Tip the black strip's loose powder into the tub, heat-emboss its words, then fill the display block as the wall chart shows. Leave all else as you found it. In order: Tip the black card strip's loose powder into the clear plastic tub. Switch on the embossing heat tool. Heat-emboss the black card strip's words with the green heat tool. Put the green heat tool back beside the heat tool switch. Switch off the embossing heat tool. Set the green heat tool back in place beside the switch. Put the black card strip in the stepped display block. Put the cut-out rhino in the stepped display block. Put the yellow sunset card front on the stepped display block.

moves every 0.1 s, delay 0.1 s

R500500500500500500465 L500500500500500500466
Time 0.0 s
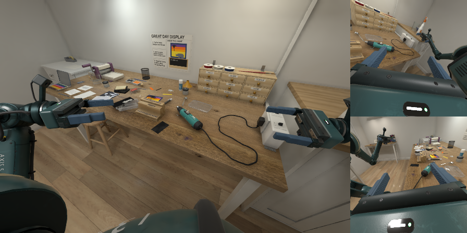C538 R576560323407508535534488593110e617590237 L450549325596507527528479406110e399602261

R500502500499501499500 L501502501499499502500
R500504500497503497500 L502505502498497504500
R500508499494506494500 L505511505497495508500
R501511498491509491500 L507516508495493513500
R501514498489512489500 L509520509493491516500
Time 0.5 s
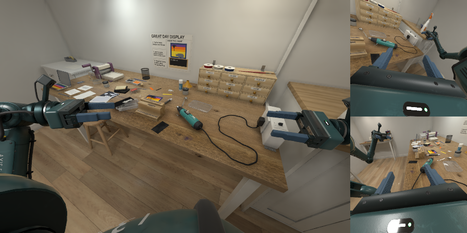C538 R576563323410516540539492592076e618588235 L451552327593517531535478409076e397601260

R502516497488513488500 L509522509492489517500
R502516497488513487500 L509522509492489518500
R502516497488513487500 L509522510493489518500
R502516496488513488500 L509522510493489518500
R503517496487513488500 L509521509492489518500
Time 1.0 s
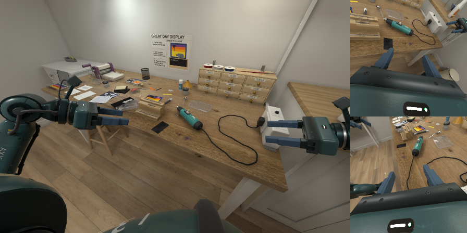C538 R576571321428545553559499581075e626578225 L456564332575550543558481421076e386589261

R503515496488512488500 L509521508492490518500
R503514496489511489500 L508520508493490517500
R502511496491510491500 L507518507493491516500e494464531
R502508497494507493500 L506517506494491515500
R501506499496504495500 L505516506494492514500
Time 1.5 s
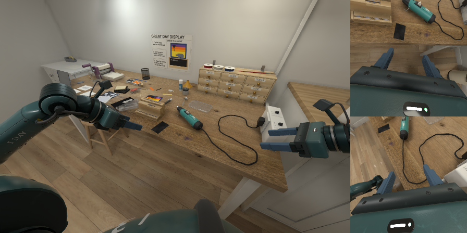C538 R578579319450568554574501567075e630568223 L460575336546576546576492436076e377568274

R500503500498502498500 L505512504495494510500
L504508503497496507500
L502504501499498504500
hold
hold
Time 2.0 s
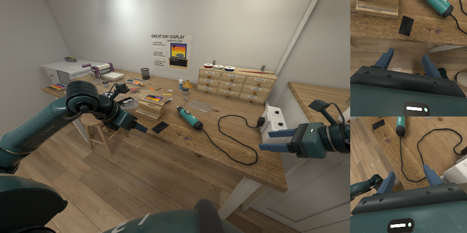C538 R578580319454570554576500565075e631567224 L462579338531584545582500443076e385569287

hold
B501501500
B502503499
R500500500 B504507498
B506511497
B509515497
B511518496
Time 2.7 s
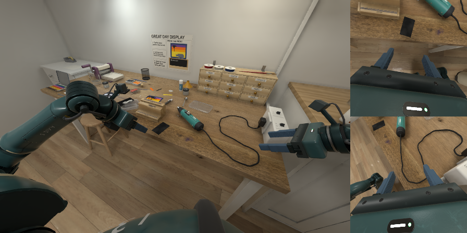C538 R578580319454570554576500565075e631567224 L462579338531584545582500443076e385569287

R500500500 B513521495
B514524494
B516527493
B518529493
B520532492
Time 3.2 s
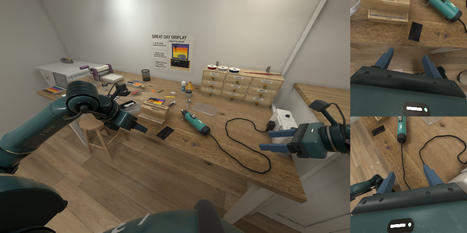C538 R578580319454570554576500565075e631567224 L462579338531584545582500443076e385569287

B521533492
B522535491
B522537491
B523539490
B524538490
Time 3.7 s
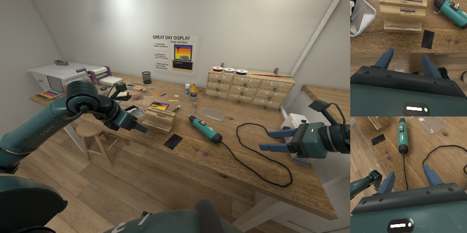C538 R578580319454570554576500565075e631567224 L462579338531584545582500443076e384569287

B525539490
B524540490
B524540490
B524539490
B524538491
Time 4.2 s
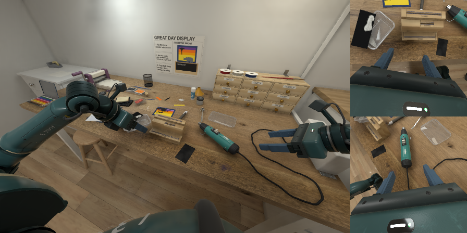C538 R578580319454570554576500565075e631567224 L462579338531584545582500443076e385569287

B522537491
B521535492
B520533492
B519531492
B518529493
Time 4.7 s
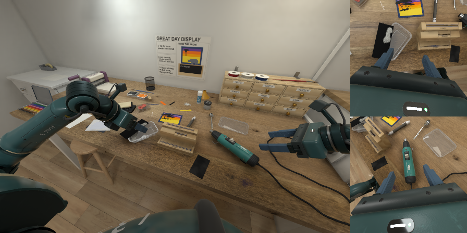C538 R578580319454570554576500565075e631567224 L462579338531584545582500443076e385569287

B516526494
B514523494
B512520495
B511517496
B509514496
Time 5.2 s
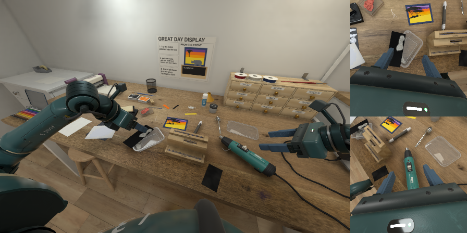C538 R578580319454570554576500565075e631567224 L462579338531584545582500443076e385569287

B506510497
B504507498
hold
hold
hold
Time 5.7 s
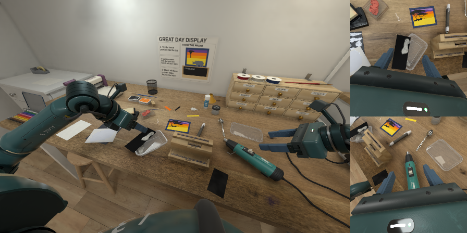C538 R578580319454570554576500565075e631567224 L462579338531584545582500443076e385569287

hold
hold
R499505501 L499505501
R498511501 L497511502
R497519502 L495520504500499500500
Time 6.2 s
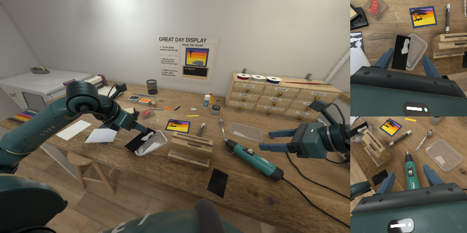C538 R578580319454570554576500565075e631567224 L462580338531584545582500443076e384569286

R496523502 L494526505
R497521502 L493529505500499500500
R498515502 L493528505500499500500
L494523504
R499503500 L496516503500499500500
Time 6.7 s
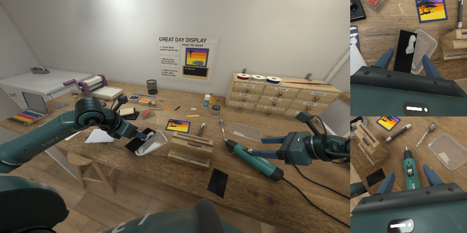C538 R576590320454570554576500565075e629571223 L458593341530584545583500444076e381570279

R500500500 L498507501
R500500500
hold
hold
L500502500
L501506500
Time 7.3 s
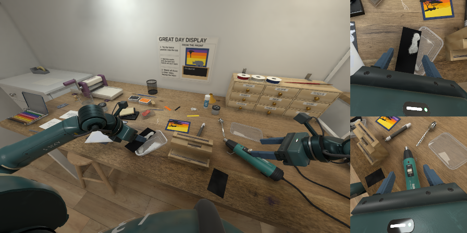C538 R576591320454570554576500565075e629571223 L457597342530584546584500445076e380570277

L501512500
L501516500
L500517501
L500516500
L501513500
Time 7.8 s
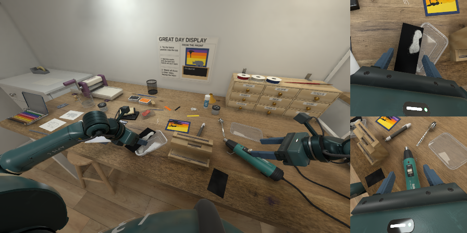C538 R576591320454570554576500565075e629571223 L458604342530584546584500445076e380573276

L501508500
L500504500
hold
hold
L500499500500500500497
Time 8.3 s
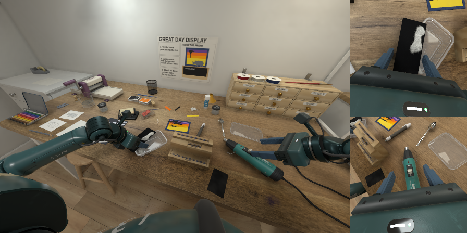C538 R576591320454570554576500565075e629571223 L458608342530584546584500445076e380574275

L500500500500500500496
hold
L500500500500500500497
hold
L500500500500500500497
